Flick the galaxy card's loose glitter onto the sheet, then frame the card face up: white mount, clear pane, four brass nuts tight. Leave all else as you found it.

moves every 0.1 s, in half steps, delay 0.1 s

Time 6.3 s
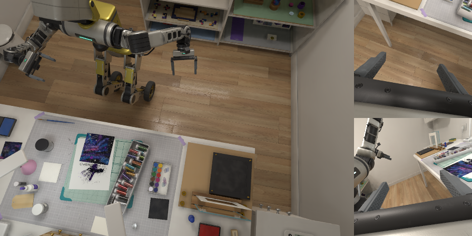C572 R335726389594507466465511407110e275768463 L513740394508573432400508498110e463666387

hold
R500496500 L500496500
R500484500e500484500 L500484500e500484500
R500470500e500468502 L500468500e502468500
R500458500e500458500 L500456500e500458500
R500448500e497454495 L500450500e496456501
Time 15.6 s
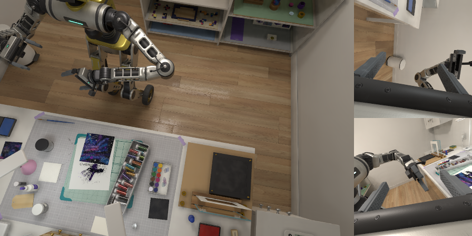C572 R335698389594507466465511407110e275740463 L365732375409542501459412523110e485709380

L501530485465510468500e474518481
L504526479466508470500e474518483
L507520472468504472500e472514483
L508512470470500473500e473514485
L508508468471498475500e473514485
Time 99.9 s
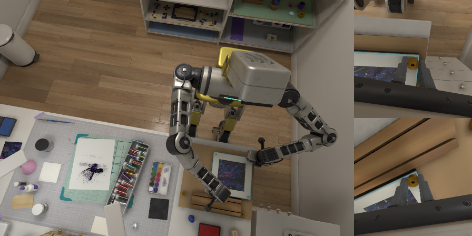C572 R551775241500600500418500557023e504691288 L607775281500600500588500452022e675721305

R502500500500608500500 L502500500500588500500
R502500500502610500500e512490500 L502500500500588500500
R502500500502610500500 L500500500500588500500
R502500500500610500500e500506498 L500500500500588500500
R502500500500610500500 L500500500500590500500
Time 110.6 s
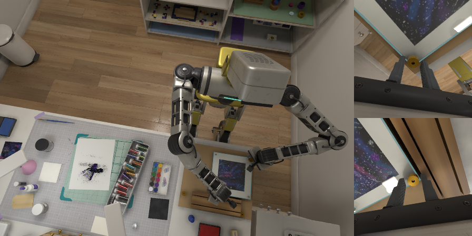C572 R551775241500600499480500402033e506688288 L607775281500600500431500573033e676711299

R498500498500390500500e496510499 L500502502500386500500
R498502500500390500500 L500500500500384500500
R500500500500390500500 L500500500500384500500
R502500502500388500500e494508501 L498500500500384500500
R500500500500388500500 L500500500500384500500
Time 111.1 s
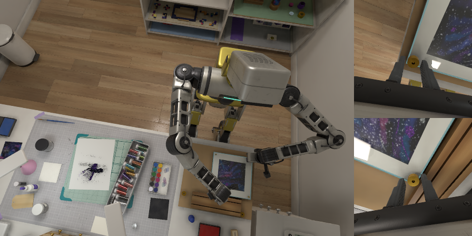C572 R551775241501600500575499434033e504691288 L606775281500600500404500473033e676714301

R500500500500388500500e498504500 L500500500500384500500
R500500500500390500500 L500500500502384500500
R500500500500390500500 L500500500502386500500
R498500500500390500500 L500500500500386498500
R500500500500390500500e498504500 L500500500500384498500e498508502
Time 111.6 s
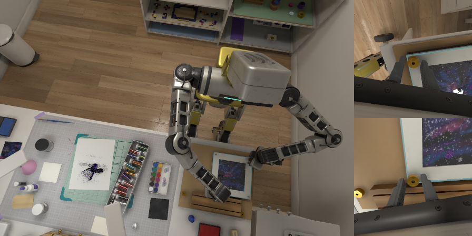C572 R551775241501600500598499521033e503694288 L607775281500600500468500405033e676717302

R502500500498388500500 L500500500500384500500
R502500500498388500500 L500500498500384500500
R500500502500390500500e498504500 L500500500500384500500
R498500500500390500500 L500500500500384500500
R500500500500388500500 L500500500500384500500
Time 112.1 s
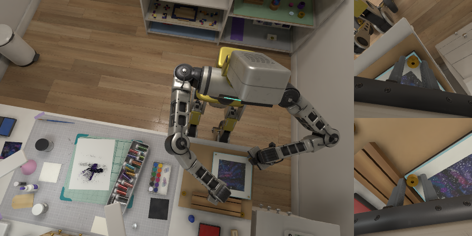C572 R551775241501600500532500595033e502695288 L607775281500600500569500428033e675720304

R500502500500388500500e500506500 L500500500500384500500
R500500498500390500500 L500500500500386500500
R500498500498390500500 L500500500500386500500
R500500500498390500500e498500500 L500500500500384500500
R500500500500388500500 L500500500500384500500
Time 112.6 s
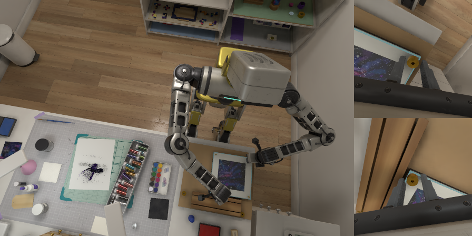C572 R551775241500600500434500575033e502697288 L607775281500600500596500527033e674725306

R500500500500388500500 L500500500500384500500e493514505
R500500500500390500500 L500500500500384500500
R500500500500390500500e500502500 L500500500500384500500
R500500500498414500500 L500500502500410500500
R500500500498458500500 L500500500500458500500
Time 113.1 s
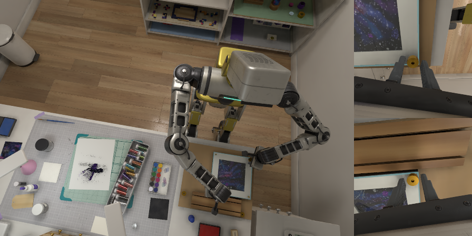C572 R551775241500600500401500488033e502697289 L607775281500600500527500596033e673730309

R500500500500490500467 L500500500500490500467
hold
R500500500
hold
R500500500500524500500 L500500500500526500500
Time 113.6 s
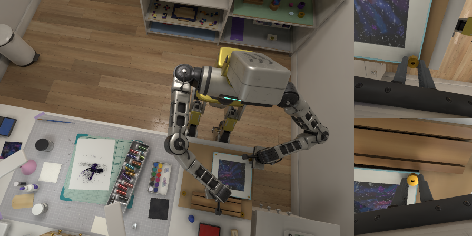C572 R551775241500600500401500483022e502698289 L607775281500600500523500597022e673730309

R500500500500568500500e502494500 L500500500500572500500
R500500500500600500500 L500500500500604500500
R500500500500610500500 L500500500500614500500
R498500500500612500500e500496500 L500500500500616500500
R498500500500612500500 L500500500500616500500
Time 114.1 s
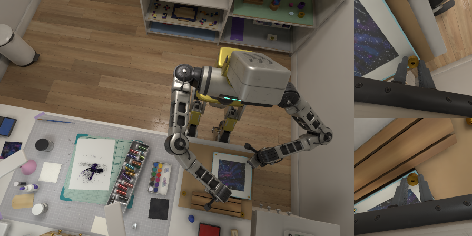C572 R551775241500600500423500563022e502697288 L607775281500600500590500543022e674725307

R498500500500610500500e500494500 L500500502500616500500
R498500500500610500500 L500500502500616500500
R498500500500612500500e500494500 L500500502500616500500
R498500500502612500500 L500500500500616500500
R498500500502610500500e504490499 L500500500500616500500
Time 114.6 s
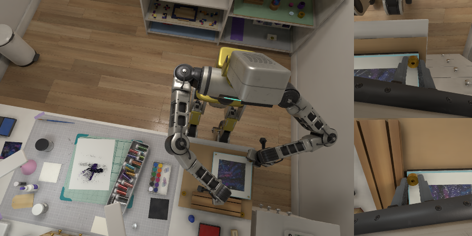C572 R551775241501600500526500597022e503696288 L607775281500600500573500432022e675721304

R498500502502610500500 L500500500500616500500
R498500502502612500500 L500500502500616500500
R498500502502612500500e500492500 L500500502500616500500
R498498502502610500500 L500500500500616500500
R498498502502610500500 L500500500500616500500
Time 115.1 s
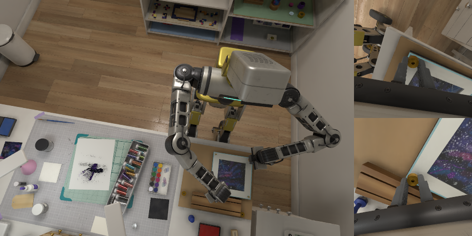C572 R551775241501600500593499537022e503694288 L607775281500600500484500401022e675718302

R500498502502612500500e504490499 L500500500500616500500e502480491
R500498502500612500500 L500500500500616500500
R502498502500610500500 L500500500500616500500
R502498502500610500500e506490499 L500500500500616500500
R502498502500610500500 L500500500500616500500
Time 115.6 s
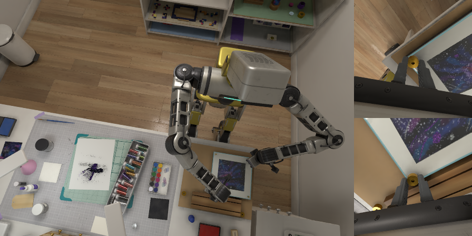C572 R551775241500600499572499430022e504692288 L607775281500600500402500479022e676714301

R502498502500610498500e506490499 L500498500500616500500
R502498500500612498500 L500498500500616500500
R502498500500612498500e510488498 L500498500500616500500
R502498500500610498500 L500498500500616500500
R502498500500610500500 L500498500500616500500
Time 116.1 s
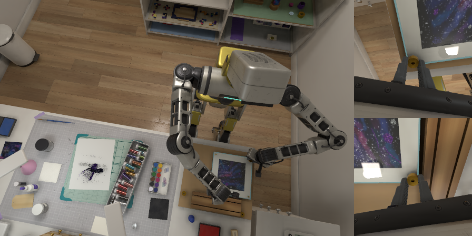C572 R551775241500600499476499403022e506689288 L607775281500600500436500577022e676711299

R502498500500586500500e510490500 L500498500500590500500
R502498500500542500500 L500498500500544500500
hold
hold
R500498500500500498500
hold
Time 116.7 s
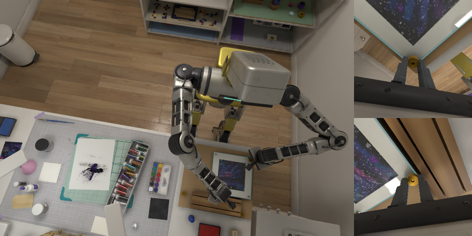C572 R551775241500600499450499414022e507688288 L607775281501600500461500592022e676711299

hold
R500498500500500500511 L500498500500500500511
hold
L500500500
hold
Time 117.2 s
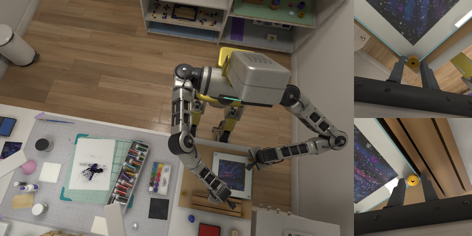C572 R551775241500600499449499414033e507687288 L607775281501600500461500592033e676711299

R500502500500476500500 L500502500500474500500
R502500500500430500500 L500500500500428500500
R502500500500400500500e498510498 L500500500500396500500
R500500500500390500500 L500500500500386500500
R500500500500390500500 L500500500500384500500
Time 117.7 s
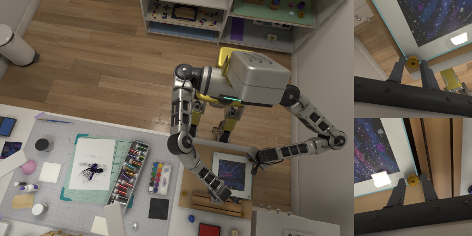C572 R552775241501600499501499400033e506689288 L607775281500600500418500557033e676713300

R500500500500390500500e496510499 L500500500500384500500
R500500500500388500500 L500500500500384500500
R500502502500388500500 L500500500500384500500
R500502500500390500500e498508500 L500500500500384500500
R500500500498390500500 L500500500500384500500
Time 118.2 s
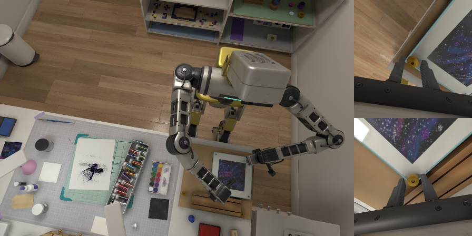C572 R552775241501600500587499451033e504692288 L607775281500600500411500454033e676715302

R500500500498388500500 L500500500500384500500
R500500502500388500500e496508501 L500500500500384500500
R500498500500390500500 L500500500500384500500e496506501
R500500500500390502500 L500500502502384500500
R500502500500388502500e500508502 L500500500500384500500
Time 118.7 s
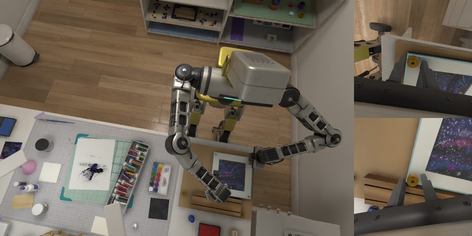C572 R552775241501600500587499550033e503695288 L607775281500600500500500400033e676718303

R502500500500388500500 L500500500500384500500
R500500500500390500500e496502503 L498500500500386500500
R498500500500390500500 L500500500502386500500
R500500500500388500500 L500500500502384500500
R500500500500388500500e500502500 L500500500500384500500
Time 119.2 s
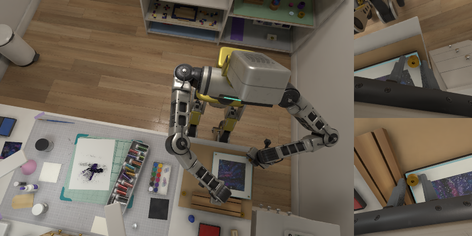C572 R551775241500600501500499600033e503696288 L607775281500600500588500453033e675722305

R500500500500390500500 L500500500500384498500
R502500500498390500500 L500500500500384500500
R500500500500390500500e500500500 L500500500500384500500
R500500500500388500500 L500500500500384500500
R500500498500388498500 L500500500500384500500
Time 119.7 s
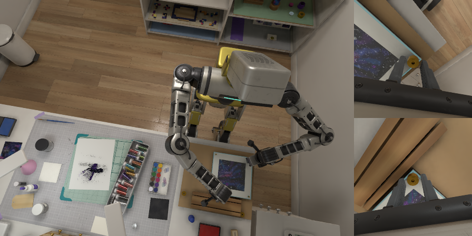C572 R551775241499600500414499551033e503697288 L607775281500600500582500557033e674726307

R500502500500390500500 L500502500500384500500e496518509
R498500500500414500500 L500500500500410498500
R500498500500458500500 L500500500500458500500
R500500500500490500467 L500500500500490500467
R500500500
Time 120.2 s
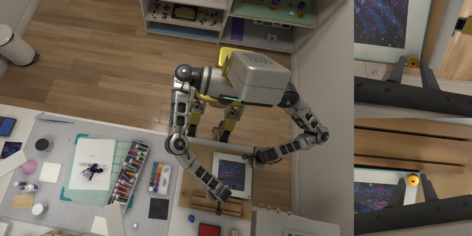C572 R551775241500600500402500482032e502698289 L607775281500600500523500597032e673730309

hold
hold
R500500500500524500500e502492500 L500500500500526500500
R500500500500568500500 L500500500500572500500
R500500500500600500500 L500500500500604500500
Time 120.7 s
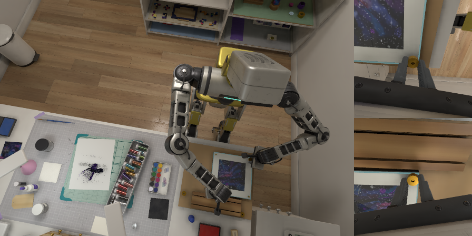C572 R551775241500600500401500516023e502697288 L607775282500600500555500583022e673728308

R500500500500610500500e502494500 L500500500500614500500
R500500500500612500500 L500500498500616500500
R500500500500612500500 L500500498500616500500
R500500500500610500500e502492500 L500500498500616502500
R500500500500610500500 L500500498500616502500
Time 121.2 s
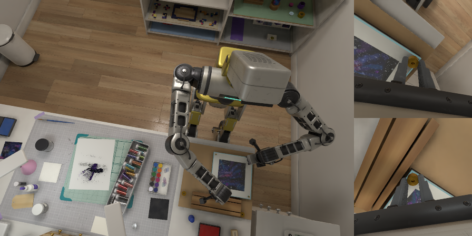C572 R552775241500600500454500589023e503696288 L607775282500600500600500501022e675723305

R500500500500612500500 L500500498500616500500
R500500500500612500500e502494500 L500500498498616500500
R500500502500610500500 L498500498498616502500
R500500502500610500500 L498500498500616502500
R500500502500612500500e500494500 L498500498500616500500
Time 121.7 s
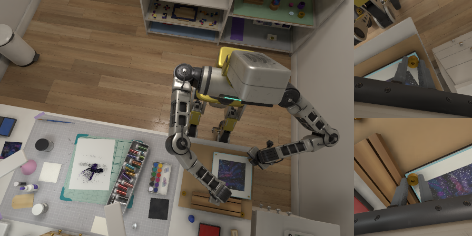C572 R551775241500600500554500584023e503695288 L607775281500600500547500412022e675719304

R500500502500612500500 L498500500500616502500
R500500502500610500500e502490500 L498498500500616502500
R500500502500610498500 L498498500500616502500
R500500502500610498500e504490497 L498498500500616500500
R500500502502610500500 L498498500500616500500
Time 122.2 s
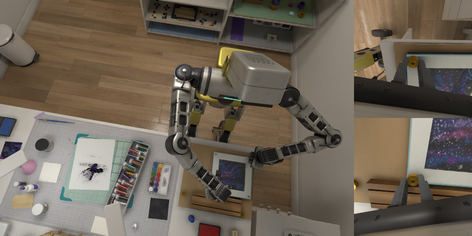C572 R551775241500600499599499486023e504693288 L607775282500600500435500424022e676716302

R500500502502612498500 L500498500500616500500
R502500502502612498500e504490499 L500498498500616502500
R502500502500610500500 L500498498500616502500
R502498502500610500500 L500498500500616500500e500484492
R502498502500610498500 L500498500498616500500
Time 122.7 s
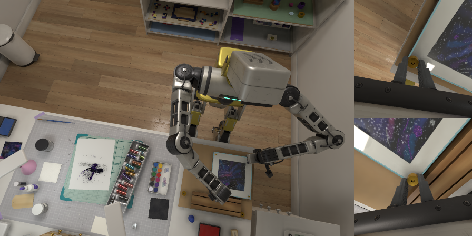C572 R551775241500600499548499412023e505691288 L607775281500600501401500511022e676713300

R502498500500612498500 L500498500500616500500
R502498500500612500500e508490500 L500498500500616500500
R502498500500610500500 L500498500500616502500
R502498500500586498500e506486501 L500498500500590502500
R500498500500542498500 L500498500500542500500
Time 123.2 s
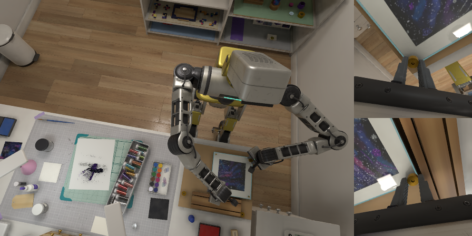C572 R551775241500600499451500413023e507688288 L607775281501600500460500592022e676710299

L500498500500510500500
hold
R500498500500500500500
hold
hold
R500498500500500500510 L498498500500500500511
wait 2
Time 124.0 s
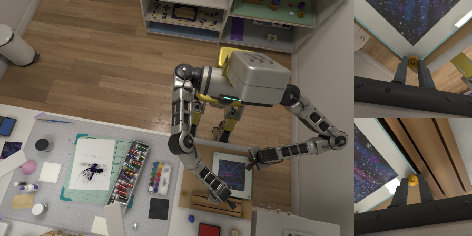C572 R551775241500600499450499413033e507688288 L607775281501600500461500592033e676711299

hold
R500502500500474500500 L502500500500474500500
R500500500500430500500 L500500500500428500500
R500500500500402500500 L500500500500396500500
R498502500500392500500e494508499 L500500500500386500500
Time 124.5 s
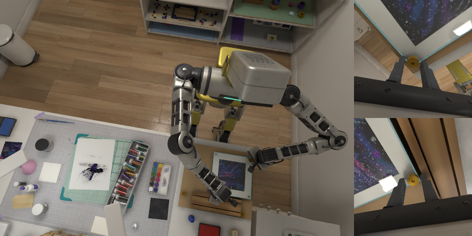C572 R552775241501600499482499402033e505690288 L606775281500600500432500573033e676712299

R500500500500388500500 L500500500500384500500
R502500500500388500500 L500502500500384500500
R500502500500390500500e494510501 L500502500500384500500
R500500500498390500500 L500500500500384500500e500508502
R500500500498388500500 L500500500500384500500
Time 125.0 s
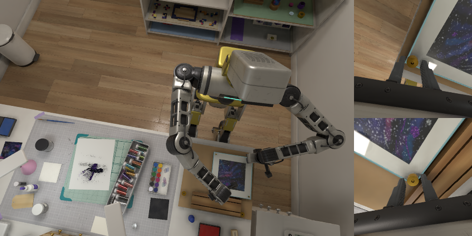C572 R552775241501600500582499442033e504692288 L606775281500600500407500464033e676714301

R500498500500388500500 L500498500500384500500
R498500500500390502500e500506500 L500500500502384500500
R500500500500390500500 L500500500502386500500
R502500500500390500500 L500500500500386498500
R500502500500390500500e498502502 L500500500500384498500
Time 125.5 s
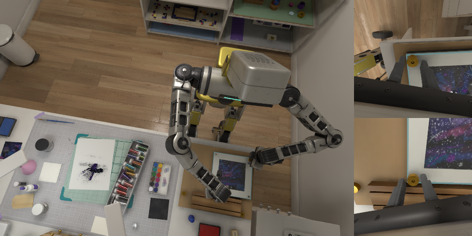C572 R552775241501600500595499532033e503695288 L607775281500600501478500402033e676717302

R500500500500388500500 L500500500500384500500
R500498500498388500500 L500500500500384500500
R500500502500390500500 L500500500500384500500
R500500500500390500500e500504500 L500500500500384500500
R500500500500388500500 L500500500500384500500
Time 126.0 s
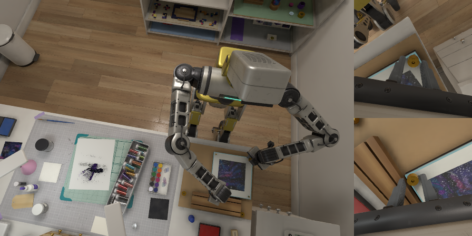C572 R552775241501600501521499598033e503696288 L607775281500600500576500435033e675721304

R500500500498388500500 L500500500500384500500
R498502500498390500500e498502500 L500500500500384500500e497512505
R500500500500390500500 L500500500500384500500
R500500500500390500500 L500500500500386500500
R500500500500390500500e500502500 L500500502500386500500
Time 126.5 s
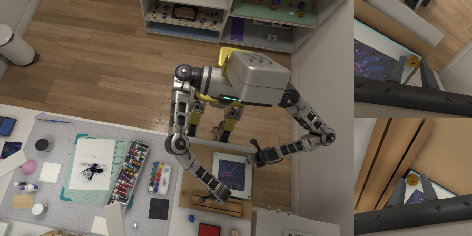C572 R552775241500600500426500567033e502697288 L607775281500600500593500537033e674725306

R500500500500388500500 L500500500500384500500
R500498498498388500500 L500500500500384500500
R498502500500414500500e498502500 L500502500500410500500
R500500500500458500500 L500500500500456500500
R502500500500490500467 L500500500500488500467
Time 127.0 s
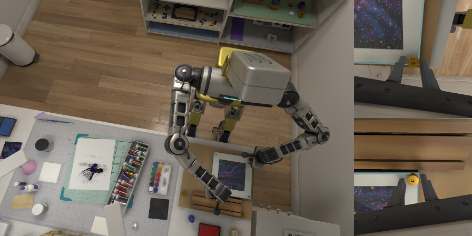C572 R551775241500600500401500484033e502698289 L607775281500600500525500597033e673729309

hold
R500500500
hold
R500500500500524500500 L500500500500528500500
R500500500500570500500 L500500500500574500500
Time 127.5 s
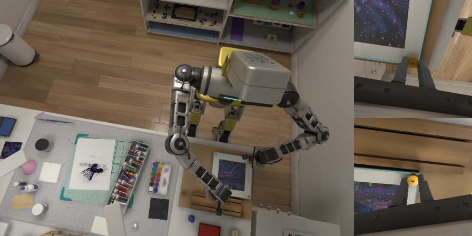C572 R551775241500600500401500485022e502698289 L607775281500600500525500597022e673729309

R500500500500600500500e502494500 L500500500500604500500
R500500500500610500500 L500500500500614500500
R500500500500610500500 L500500498500616500500
R500500500500610500500e502494500 L498500498500616500500
R500500500500612500500 L498500498500616500500
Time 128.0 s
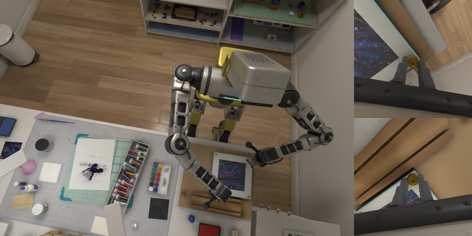C572 R552775241500600500429500570022e503697288 L607775282500600500595500533022e674724306

R500500500500612500500 L498500498500616500500
R500500500500610500500e502496500 L498500498500616500500
R500500500502610500500 L498500498500616500500
R500500500500612500500e504490499 L498500498500616502500
R500498500500612500500 L498500498500616502500
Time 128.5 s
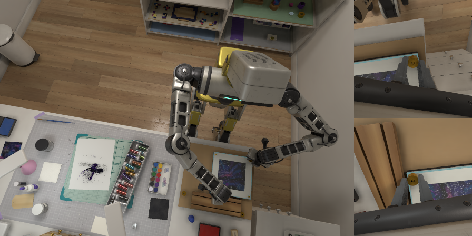C572 R552775241500600500525500597022e503696288 L607775281500600500573500431022e675720304

R500498502500610500500 L498500498500616502500
R500498502500610498500e500490498 L498500500500616502500
R500498500500612498500 L498500500500616502500e500482490
R500498500502612500500 L498500500500616502500
R500498500502610500500 L498500500500616502500
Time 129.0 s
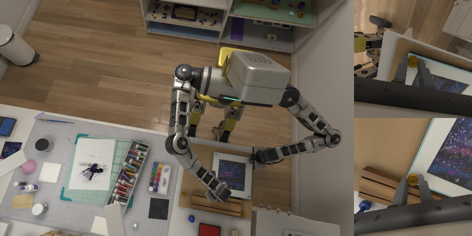C572 R551775241500600500596500527022e504693288 L607775281500600500473500404022e676716302

R500498500500610498500e502494498 L498500500500616502500
R500498500500612498500 L498500500500616500500
R500498500500612498500e505488497 L498500500500616500500
R500498500500612498500 L498500500500616500500
R500498500500612500500 L498500500500616500500
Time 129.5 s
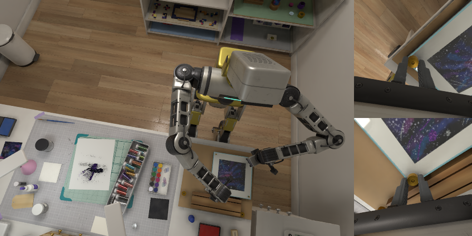C572 R551775241501600500572499431022e504691288 L607775281500600500402500479022e676714300

R500498500500612500500e506490501 L498500500500616500500
R500498500500612500500 L498500500500616502500
R502498500500614498500 L498500500500618502500
R502498498500614498500e506486501 L498500500500620500500
R498500498500588500500 L498498502500594500500
